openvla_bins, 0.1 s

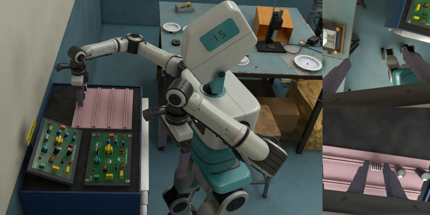R -379 -30 1795, -7 76 65, -3 -65 76, 35. L 31 156 1177, -7 76 65, -40 -62 68, 128. Base. Camera 1202, 7 -76 -65

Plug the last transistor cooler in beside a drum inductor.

128 128 128 128 128 128 0 128 128 128 128 128 128 255 128 128 128
